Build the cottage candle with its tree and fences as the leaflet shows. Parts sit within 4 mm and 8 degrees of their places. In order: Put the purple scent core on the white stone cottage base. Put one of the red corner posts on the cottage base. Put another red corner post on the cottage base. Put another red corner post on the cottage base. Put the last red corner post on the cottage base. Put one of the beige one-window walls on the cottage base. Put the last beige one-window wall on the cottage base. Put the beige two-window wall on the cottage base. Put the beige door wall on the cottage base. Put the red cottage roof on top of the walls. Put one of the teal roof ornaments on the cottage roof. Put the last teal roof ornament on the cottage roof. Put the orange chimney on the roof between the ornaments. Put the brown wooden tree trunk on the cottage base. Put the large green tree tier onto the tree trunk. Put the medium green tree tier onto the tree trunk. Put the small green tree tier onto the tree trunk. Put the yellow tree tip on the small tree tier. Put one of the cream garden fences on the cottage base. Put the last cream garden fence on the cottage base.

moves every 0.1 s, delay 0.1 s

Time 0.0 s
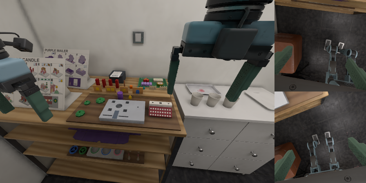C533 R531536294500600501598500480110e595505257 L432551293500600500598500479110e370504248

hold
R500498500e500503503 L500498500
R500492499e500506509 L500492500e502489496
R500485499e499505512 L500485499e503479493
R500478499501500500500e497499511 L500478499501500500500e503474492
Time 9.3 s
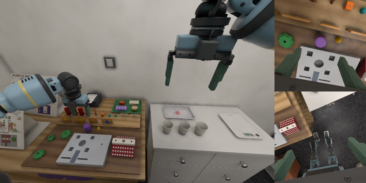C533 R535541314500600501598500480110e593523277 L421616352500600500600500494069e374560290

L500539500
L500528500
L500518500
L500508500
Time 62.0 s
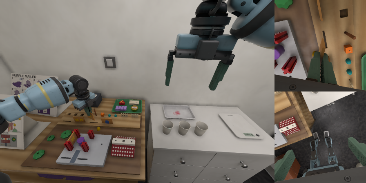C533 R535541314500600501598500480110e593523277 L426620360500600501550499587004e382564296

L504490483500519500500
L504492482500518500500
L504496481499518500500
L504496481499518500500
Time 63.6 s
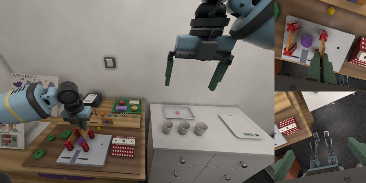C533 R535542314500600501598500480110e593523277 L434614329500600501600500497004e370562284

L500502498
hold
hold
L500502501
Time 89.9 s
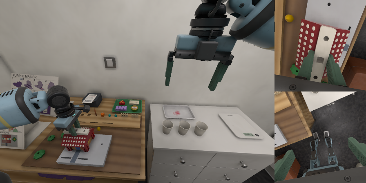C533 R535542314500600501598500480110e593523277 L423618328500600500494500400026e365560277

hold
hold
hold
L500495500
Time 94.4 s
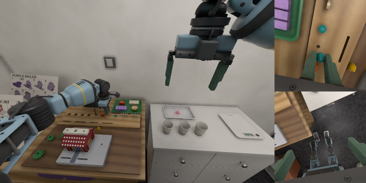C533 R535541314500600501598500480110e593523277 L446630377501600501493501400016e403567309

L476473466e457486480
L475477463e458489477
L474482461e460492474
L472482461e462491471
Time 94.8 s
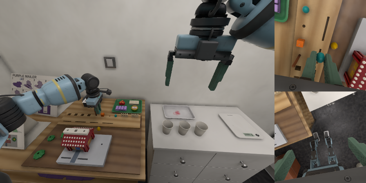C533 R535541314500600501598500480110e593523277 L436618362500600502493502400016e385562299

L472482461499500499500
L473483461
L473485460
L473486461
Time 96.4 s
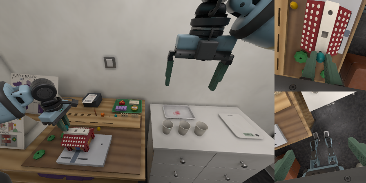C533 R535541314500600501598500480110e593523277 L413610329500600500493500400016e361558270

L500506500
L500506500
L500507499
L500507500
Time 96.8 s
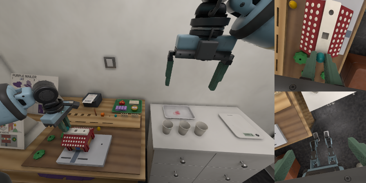C533 R535541314500600501598500480110e593523277 L413613329500600500493501400016e361558271

hold
L500501500
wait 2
L500501500499500500515
hold
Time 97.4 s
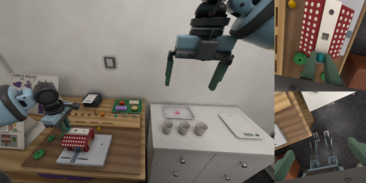C533 R535541314500600501598500480110e593523277 L413614329500600501493501400016e361558270

L500501500500500500500
hold
L500494500
L500485500
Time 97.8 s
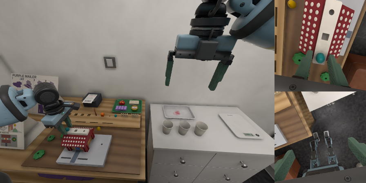C533 R535541314500600501598500480110e593523277 L413614329500600500493500400031e361558270

L505476506
L514472515
L524480526e519497532
L532497534e526500539
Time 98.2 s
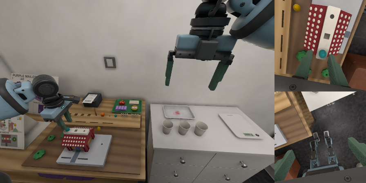C533 R535541314500600501598500480110e593523277 L415605332500600500493500400031e363558275

L535513537e530505540
L534521537e532509537
L533524537e534510534
L533524536e536510531
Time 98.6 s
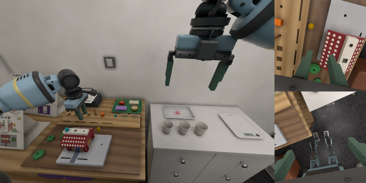C533 R535541314500600501598500480110e593522277 L431609348500600500494500400031e379560294

L533525536e538511529
L533526536e540511527
L533527536e543511524
L533526536
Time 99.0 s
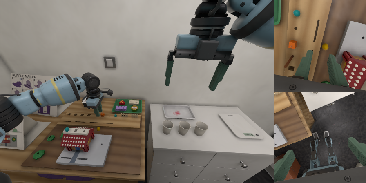C533 R535541313500600501598500480110e593523277 L446620363500600499493499400031e397564307

L531527534
L527529530
L519525523
L511521513
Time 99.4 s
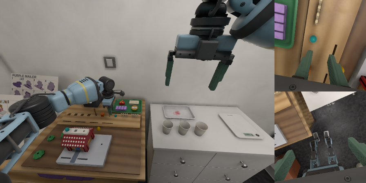C533 R535541314500600501598500480110e593523277 L457630376500600499493499400031e413568313

L504514506
hold
hold
hold
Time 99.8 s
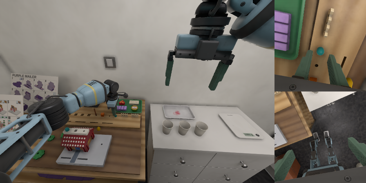C533 R535541314500600501598500480110e593523277 L460636380501600500493500400031e421571314

hold
L500510499501499499500
L500518499
L500520500
L500513501
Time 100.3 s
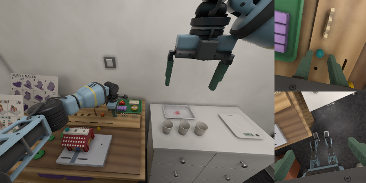C533 R535541314500600501598500480110e593523277 L460641379502600500494500400031e421574313

L500508500
hold
hold
L500500500500500500478
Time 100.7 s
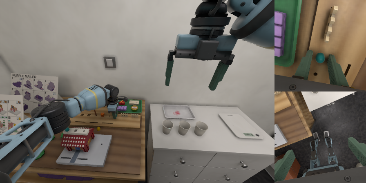C533 R535541314500600501598500480110e593523277 L460644379502600501494501400031e421575313

hold
hold
hold
hold
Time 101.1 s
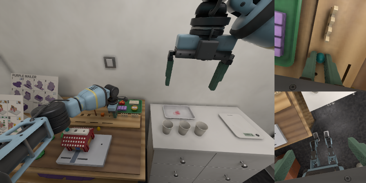C533 R535541314500600501598500480110e593523277 L460644379502600500494501400016e421575313

hold
L500490500
L499478498
L495465491e479481499
L491460482e468479496
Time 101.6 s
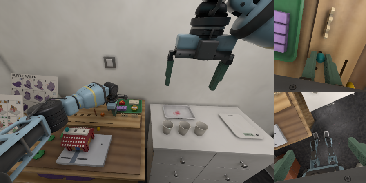C533 R535541314500600501598500480110e593523277 L460638379501600501494501400016e419573313

L485459472
L482467464
L479471460
L478475456
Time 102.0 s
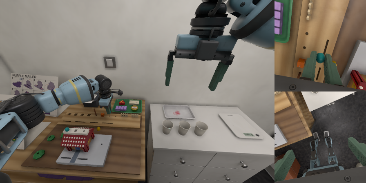C533 R535541314500600501598500480110e593523277 L452620364501600502494502400016e398565307

L477478454498500500500
L477480454e461489474
L477482454
L477483454
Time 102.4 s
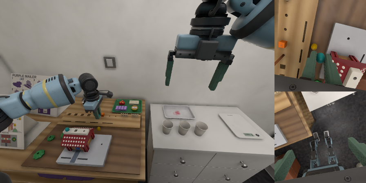C533 R535541314500600501598500480110e593523277 L442611345501600501494501400016e381561296

L478487456
L480491461
L486500473
L493506485
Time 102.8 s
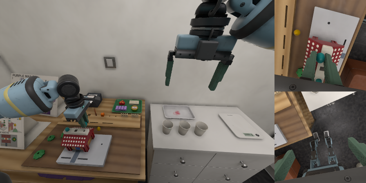C533 R535541314500600501598500480110e593523277 L435607330501600501494501400016e372559287

L498506494
L499502499
hold
hold
L500502500500500499500
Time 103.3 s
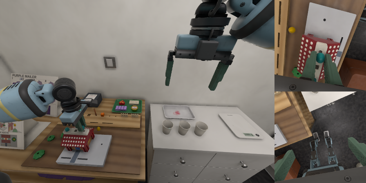C533 R535541314500600501598500480110e593523277 L434609327501600500494500400016e369559283

L501505500
L501506500
L500505500
L500506500
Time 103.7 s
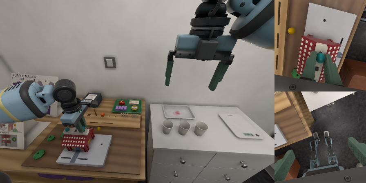C533 R535541314500600501598500480110e593523277 L434611327502600500494500400016e369560283

L500507500
L500507500
L500506500
L500504500
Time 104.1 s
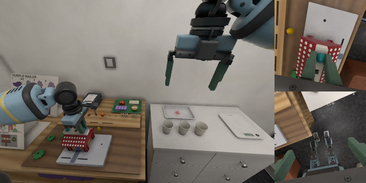C533 R535541314500600501598500480110e593523277 L434613327502600500494500400016e369561283

hold
hold
L500501500500500500515
hold
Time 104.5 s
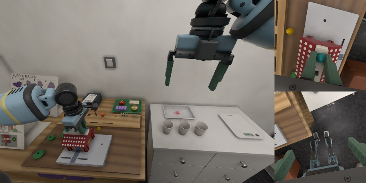C533 R535541314500600501598500480110e593523277 L434614327502600500494500400026e369561283

hold
hold
L500494500
L500485500
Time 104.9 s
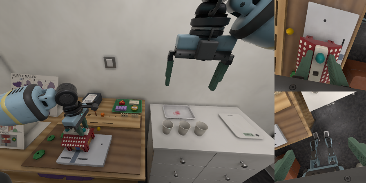C533 R535541314500600501598500480110e593523277 L434614327502600500494500400031e369561283

L500474505
L500465513
L501473527e513490516
L502494540e518496521
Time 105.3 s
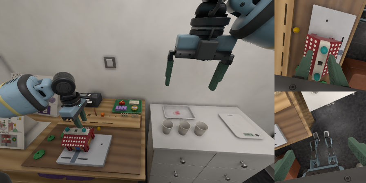C533 R535541314500600501598500480110e593523277 L434602331502600500494501400031e370559285

L503514547e521504523
L503526548e523509523
L502530547501501501503
L502532545
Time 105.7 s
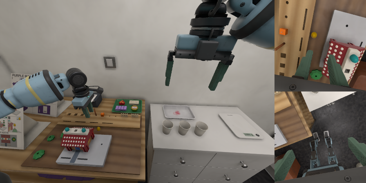C533 R535541314500600501598500480110e593523277 L435609351502600500494500400033e378559294

L502533544
L502534544
L502533543
L502531539
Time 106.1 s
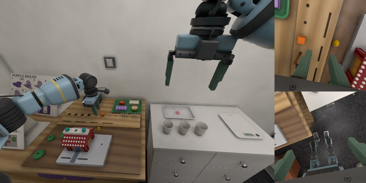C533 R535541314500600501598500480110e593523277 L436622370502600500494500400034e391564303

L501526530
L501520519
L500513510
hold
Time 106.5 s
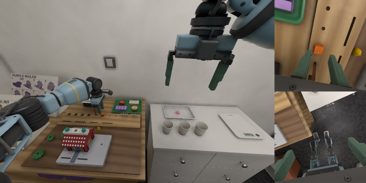C533 R535541314500600501598500480110e593523277 L437633381502600500494500400034e405569310

hold
L500501500
hold
L500504500
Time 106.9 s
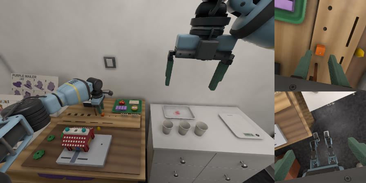C533 R535541314500600501598500480110e593523277 L437633381501600500494500400034e406570310

L500511500500499501500
L500518500
L500522500
L500519500e505505501
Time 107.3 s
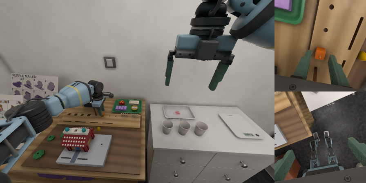C533 R535541314500600501598500480110e593523277 L437639381501600500494500400034e407572310

L500514500
L501507500
hold
hold
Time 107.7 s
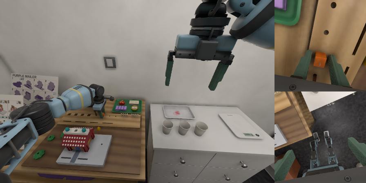C533 R535541314500600501598500480110e593523277 L437644381501600500494500400034e408574310

hold
L500500501500500500477
hold
L500500500
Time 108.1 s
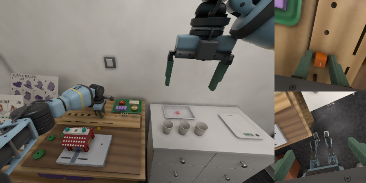C533 R535541314500600501598500480110e593523277 L437644381501600500494500400026e409574310

hold
hold
L500500500500500500492
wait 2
L500490500
L500478499
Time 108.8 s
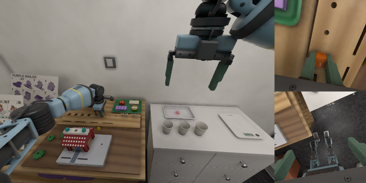C533 R535541314500600501598500480110e593523277 L437644381501600500494500400019e408573310

L499464496
L498456491
L495454481
L492458470
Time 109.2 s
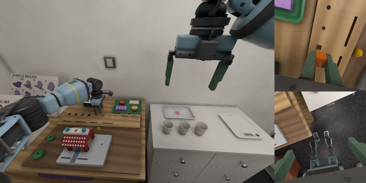C533 R535541314500600501598500480110e593523277 L436628379500600501494501400019e399566308

L490467461e461484480
L489474455
L488482451
L487487449
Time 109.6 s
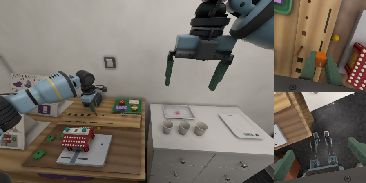C533 R535542314500600501598500480110e593523277 L432614362500600502494502400019e382561297

L488490448
L488491449
L488493452
L490495457
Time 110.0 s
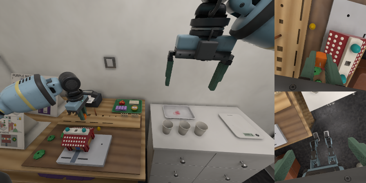C533 R535542314500600501598500480110e593523277 L427609343500600502494502400019e372560287

L493500469
L496503482
L498503492
hold
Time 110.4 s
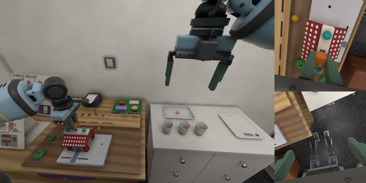C533 R535542314500600501598500480110e593523277 L424609329500600501494501400019e365559278

hold
hold
L501503500499500499500
L502506500
L501506500
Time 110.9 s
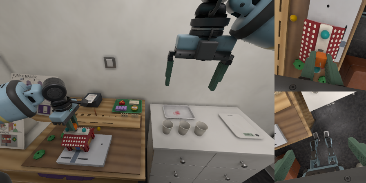C533 R535542314500600501598500480110e593523277 L423609328501600500494500400019e365559277

L500505500
L500506500
L500507500
L500507500
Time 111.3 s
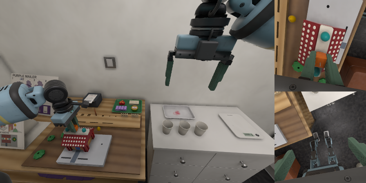C533 R535542314500600501598500480110e593523277 L424612328501600500494500400019e365560277

L500506500
L500504500
hold
hold
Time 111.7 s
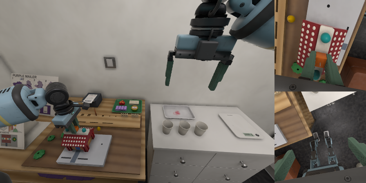C533 R535542314500600501598500480110e593523277 L424614328501600500494500400019e365560277

hold
L500502500500500500515
hold
hold
hold
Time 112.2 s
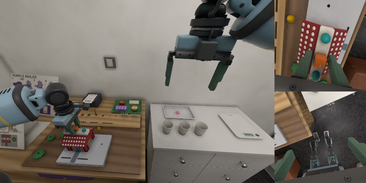C533 R535542314500600501598500480110e593523277 L424615328501600500494500400034e365560277

L500495500
L500486500
L500477501e500491501
L500470502500499500500
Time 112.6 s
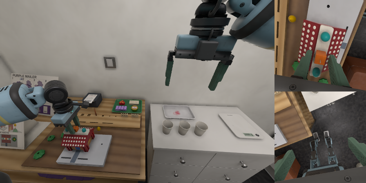C533 R535541314500600501598500480110e593523277 L424611328501600500494500400034e365560277

L500469512500497500500
L501474528499496500500
L501486541499495500500
L500499548500494500500
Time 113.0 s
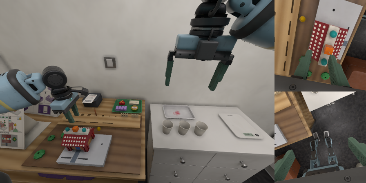C533 R535541314500600501598500480110e593523277 L424599337501600499499499400034e367556282

L500509549501494500488
L500515548501495501500e524502525
L500518547501495501500
L500520547501495500500
